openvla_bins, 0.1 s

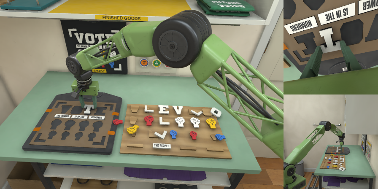R -257 60 936, -2 79 61, -100 -4 3, 49. Base. Camera 648, 2 -80 -61

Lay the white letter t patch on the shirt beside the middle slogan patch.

129 129 128 128 128 128 120 128 128 128
